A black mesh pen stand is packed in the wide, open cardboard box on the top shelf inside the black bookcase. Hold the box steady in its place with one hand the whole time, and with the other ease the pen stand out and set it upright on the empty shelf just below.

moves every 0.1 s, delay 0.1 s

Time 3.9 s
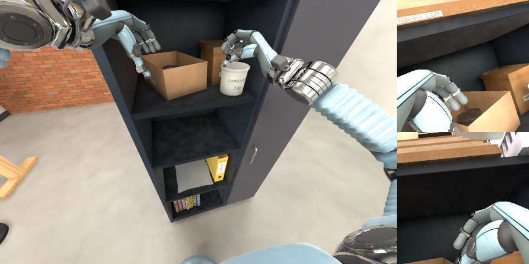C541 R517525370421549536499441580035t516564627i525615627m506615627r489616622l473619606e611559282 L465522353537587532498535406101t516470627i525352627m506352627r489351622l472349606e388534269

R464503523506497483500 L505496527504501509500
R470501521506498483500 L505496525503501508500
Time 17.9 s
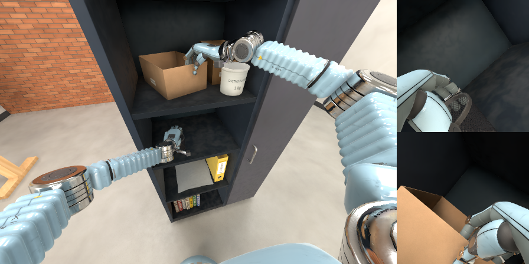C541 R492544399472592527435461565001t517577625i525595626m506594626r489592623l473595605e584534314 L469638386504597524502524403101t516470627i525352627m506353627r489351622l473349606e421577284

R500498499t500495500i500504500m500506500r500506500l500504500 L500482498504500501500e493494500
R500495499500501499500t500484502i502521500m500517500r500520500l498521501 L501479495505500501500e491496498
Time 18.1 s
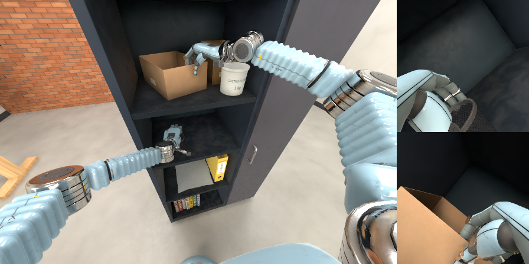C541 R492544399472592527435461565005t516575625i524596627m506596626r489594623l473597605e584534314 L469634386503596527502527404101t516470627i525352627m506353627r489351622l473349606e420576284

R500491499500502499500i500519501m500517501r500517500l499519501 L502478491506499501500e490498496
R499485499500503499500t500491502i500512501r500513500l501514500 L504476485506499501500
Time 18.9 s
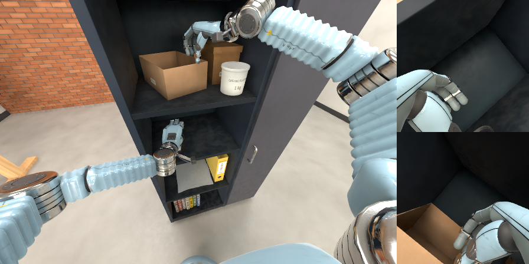C541 R494528391478593529441464572034t516564627i525615627m506615627r489616623l472618606e585525313 L475614368500591541502541409101t516470627i525352627m506353627r489351622l473349606e410575279

R509494462 L506492482501501501500
R507499469498500499500 L503496490
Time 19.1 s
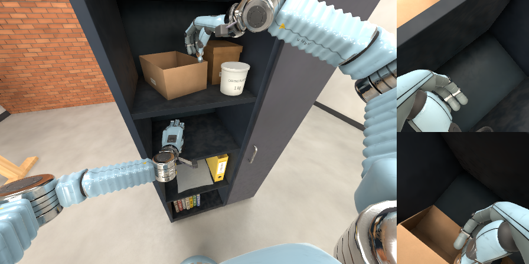C541 R496526382480594528442466573035t516563627i525615627m506615627r489616623l472618606e589522309 L476611363500591542501542409101t516470627i525352627m506353627r489351622l473349606e408575277

R505501476498500499500
R502501487
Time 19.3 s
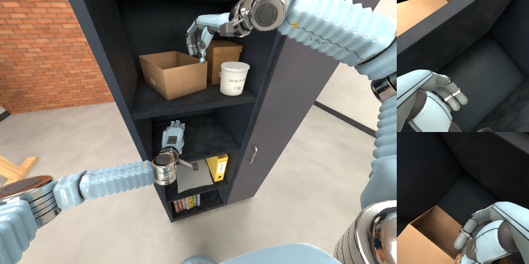C541 R498526376480594527442466574035t516563627i525615627m506615627r489616623l472618606e593521305 L477611361499591543500543409101t516470627i525352627m506353627r489351622l473349606e408576277

L500500500
hold
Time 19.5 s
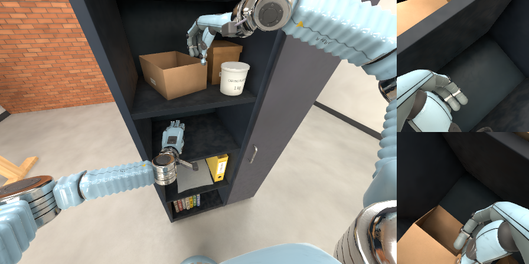C541 R498526373481594527442467574035t516563627i525615627m506615627r489616623l472618606e595520304 L477611361499591542500542409101t516470627i525352627m506353627r489351622l473349606e408576277

hold
hold
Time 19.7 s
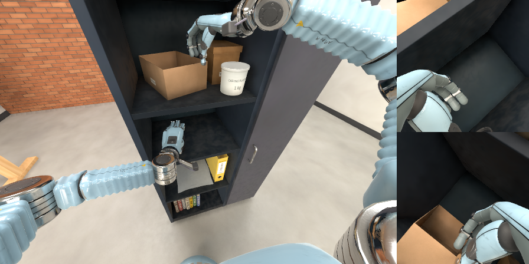C541 R498526373481595526441467574035t516563627i525615627m506615627r489616623l472618606e595520304 L477611361499591542500542409101t516470627i525352627m506353627r489351622l473349606e408576276

hold
L500500500
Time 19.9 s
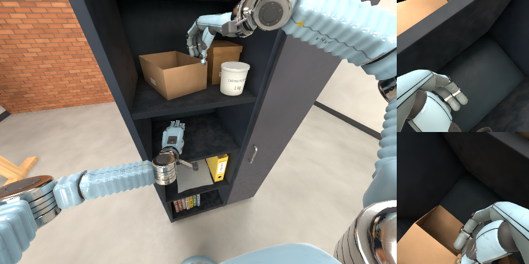C541 R498526374481595526441467574035t516563627i525615627m506615627r489616623l472618606e594520304 L477611361499591542500542409101t516470627i525352627m506353627r489351622l473349606e408576277

hold
hold
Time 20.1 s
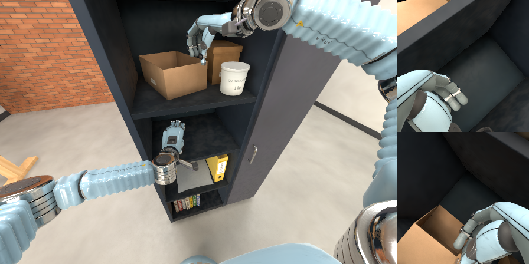C541 R498526374481595526441467574035t516563627i525615627m506615627r489616623l472618606e594520304 L477611361499591542500542409101t516470627i525352627m506353627r489351622l473349606e408576277

hold
hold
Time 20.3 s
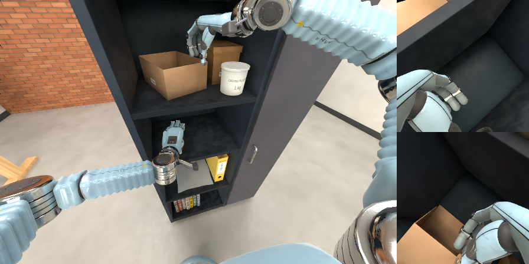C541 R498526374481595526441467574035t516563627i525615627m506615627r489616623l472618606e594520304 L477611361499591542500542409101t516470627i525352627m506353627r489351622l473349606e408576277

hold
hold
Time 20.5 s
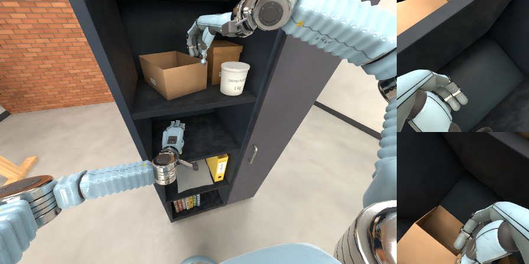C541 R498526374481595526441467574035t516563627i525615627m506615627r489616623l472618606e594520304 L477611361499591542500542409101t516470627i525352627m506353627r489351622l473349606e408576277

done
